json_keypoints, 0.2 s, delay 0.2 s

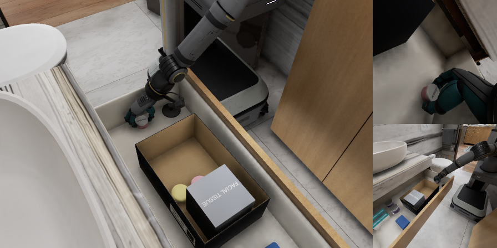R 259 -433 18, -11 -1 -99, -13 -99 2, 36, tips 12 15 104, 18 63 105, 4 63 105. Camera 861 -641 827, -51 32 -80, 53 85 0
{"arm": {"points": [271.9, -432.1, 137.1, 262.7, -405.1, 17.2, 255.6, -460.5, 18.3], "thumb": [12.5, 14.7, 104.2], "index": [17.7, 63.3, 105.4], "middle": [3.6, 63.0, 105.1]}}

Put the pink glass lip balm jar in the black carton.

{"arm": {"points": [273.6, -432.1, 154.4, 263.2, -414.3, 34.7, 258.5, -451.3, 35.4], "thumb": [12.6, 16.6, 104.2], "index": [17.7, 59.7, 104.9], "middle": [3.6, 57.8, 104.6]}}
